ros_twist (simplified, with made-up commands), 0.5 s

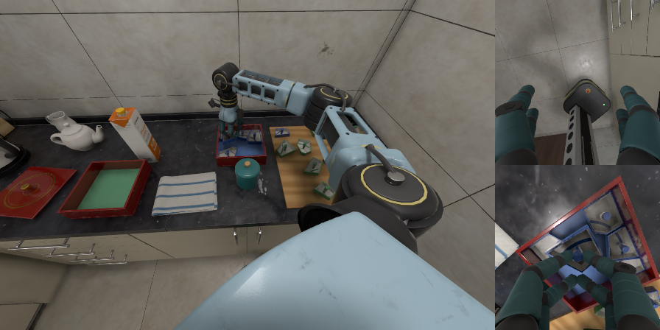R 548 -335 850, -2 0 -100, 36 -93 -1, 9, tips 19 -12 131, 19 13 131, -19 6 128, -19 -7 128. L 289 407 940, 0 0 -100, 67 -74 0, 112, tips 19 66 131, 19 -66 131, -19 -66 131, -19 66 131. Base. Head -40 52. Camera 111 -48 1300, 47 -40 -78, -64 -77 0

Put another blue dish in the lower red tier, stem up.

right_twist: {linear: {x: 0.012, y: 0.010, z: 0.001}, angular: {x: 0.01, y: -0.01, z: 0.03}}
right_gripper: {position: 0.000}
right_thumb: {thumb_x: 0.000, thumb_y: -0.004, thumb_z: 0.001}
right_index: {index_x: 0.000, index_y: 0.009, index_z: 0.003}
right_middle: {middle_x: 0.000, middle_y: 0.008, middle_z: 0.002}
right_ring: {ring_x: 0.000, ring_y: -0.006, ring_z: 0.001}
left_twist: {linear: {x: -0.001, y: 0.000, z: 0.000}, angular: {x: 0.00, y: 0.00, z: 0.00}}
left_gripper: {position: 0.112}
left_thumb: {thumb_x: 0.000, thumb_y: 0.000, thumb_z: 0.000}
left_index: {index_x: 0.000, index_y: 0.000, index_z: 0.000}
left_middle: {middle_x: 0.000, middle_y: 0.000, middle_z: 0.000}
left_ring: {ring_x: 0.000, ring_y: 0.000, ring_z: 0.000}
cmd_vel: {linear: {x: 0.000, y: 0.000}, angular: {z: 0.000}}
head: {pan: 0.00, tilt: 0.00}
